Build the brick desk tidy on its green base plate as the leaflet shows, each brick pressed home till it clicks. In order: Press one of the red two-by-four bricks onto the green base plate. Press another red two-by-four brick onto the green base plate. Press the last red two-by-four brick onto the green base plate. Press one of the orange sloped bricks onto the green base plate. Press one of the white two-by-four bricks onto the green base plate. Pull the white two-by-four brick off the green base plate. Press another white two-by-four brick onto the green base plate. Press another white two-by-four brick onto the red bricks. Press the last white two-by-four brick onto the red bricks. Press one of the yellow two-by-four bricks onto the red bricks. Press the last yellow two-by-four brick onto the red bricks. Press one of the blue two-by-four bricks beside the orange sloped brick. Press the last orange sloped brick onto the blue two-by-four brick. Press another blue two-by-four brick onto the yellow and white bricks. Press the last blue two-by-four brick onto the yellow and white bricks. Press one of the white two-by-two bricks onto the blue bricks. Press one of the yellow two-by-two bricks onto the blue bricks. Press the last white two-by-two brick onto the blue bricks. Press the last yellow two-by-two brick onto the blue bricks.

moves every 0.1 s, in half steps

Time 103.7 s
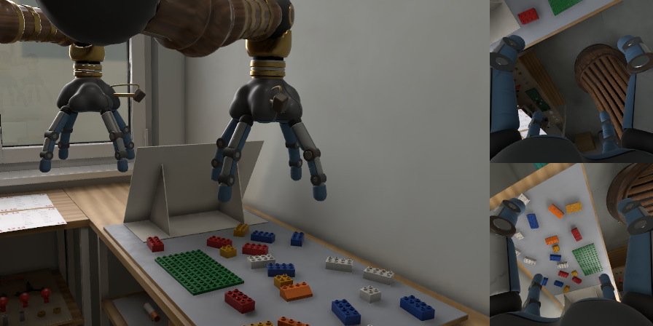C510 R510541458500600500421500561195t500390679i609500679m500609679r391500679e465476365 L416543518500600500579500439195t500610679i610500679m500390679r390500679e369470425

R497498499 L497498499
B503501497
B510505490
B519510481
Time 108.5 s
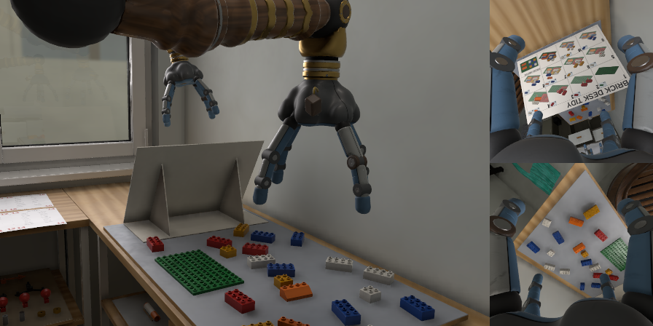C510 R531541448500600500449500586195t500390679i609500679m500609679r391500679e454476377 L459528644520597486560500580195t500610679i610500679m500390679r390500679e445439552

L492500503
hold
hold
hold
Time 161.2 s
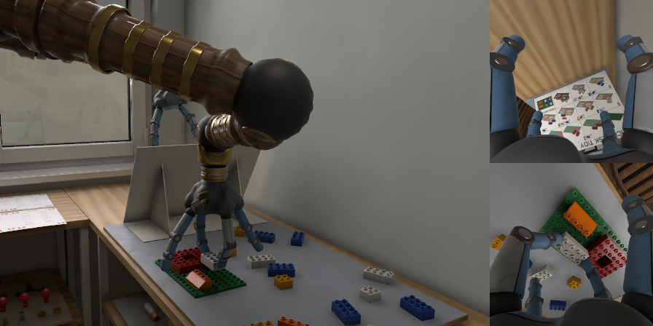C510 R486597511500600500450500587057t500463678i616500677m500539678r378500675e508503412 L441551690520597485560500580195t500610679i610500679m500390679r390500679e438486596

hold
hold
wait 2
R500498500
hold
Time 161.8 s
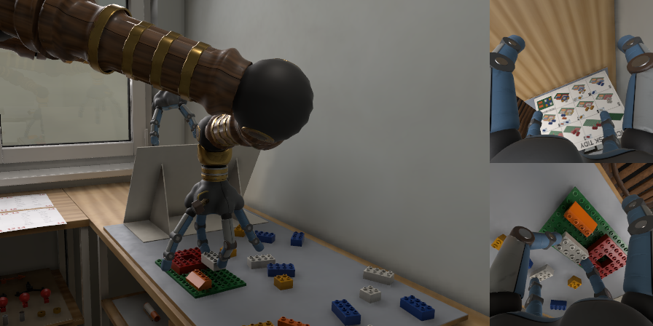C510 R486597511500600500450500587057t500463678i616500677m500539678r378500675e508503412 L441551690520597485560500580195t500610679i610500679m500390679r390500679e438486596

R499498498
hold
hold
R496510495500498500500
R495524493500494500500
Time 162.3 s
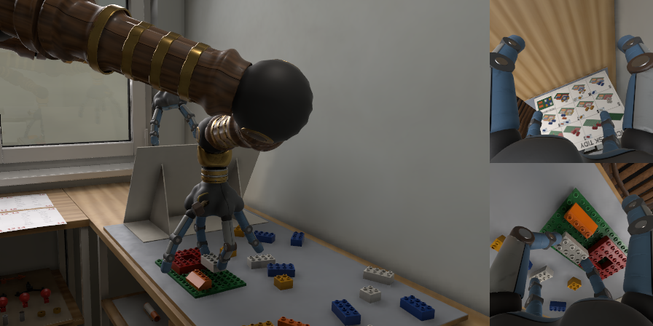C510 R486598510500600500449500586057t500463678i616500677m500539678r378500675e508504411 L441551690520597485560500580195t500610679i610500679m500390679r390500679e438486596

R497528492
R500524494
R503514497
R506504498
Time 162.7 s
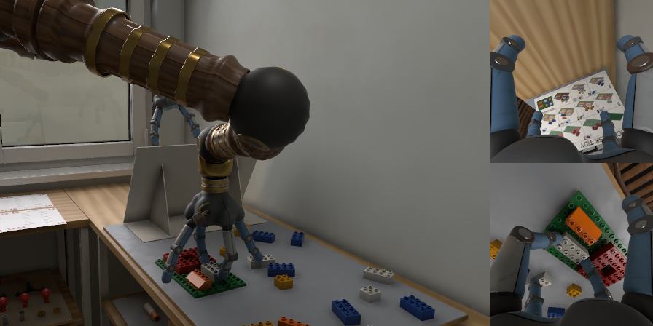C510 R486603510500600500448500585057t500463678i616500677m501539678r378500675e507506411 L441551690520597485560499580195t500610679i610500679m500390679r390500679e438486596

R503500501
R499498503
R496502501
R497508497
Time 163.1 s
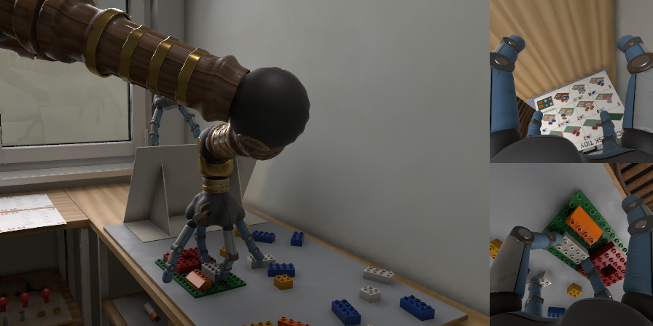C510 R486603510500600500448500585057t500462678i616500677m500539678r378500675e507506411 L441551690520597485560500580195t500610679i610500679m500390679r390500679e438486596

R497518497
R497528497t500523490m499466483
R499528496498500501500t500525488m500465482
Rt500527487m500463481
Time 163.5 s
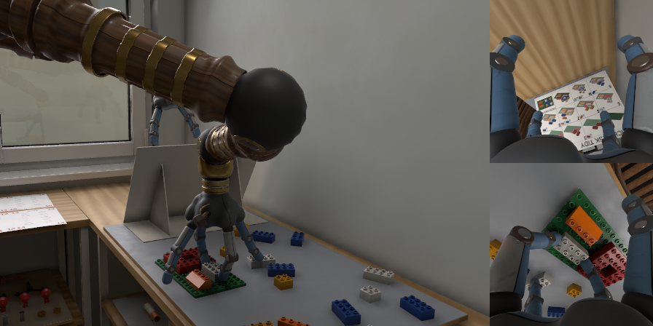C510 R486603510500600501448499585056t500462678i616500677m500538677r378500675e506507410 L441551690520597486560499580195t500610679i610500679m500390679r390500679e438486597

hold
Rt500527487
R497524497
R497512497
R497502499
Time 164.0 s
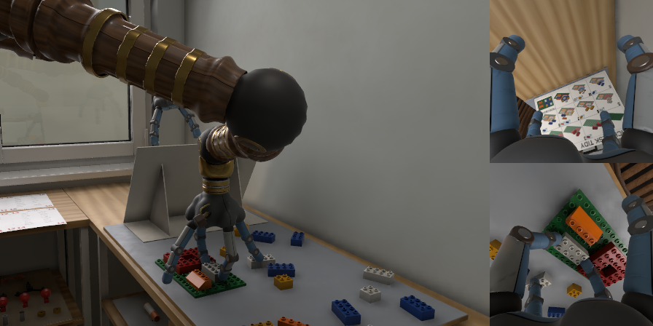C510 R486603510500600501448499585056t500463678i616500677m500539677r378500675e506507410 L441551690520597485560499580195t500610679i610500679m500390679r390500679e438486597

R497500499
R496500501
R494500502
R494502502
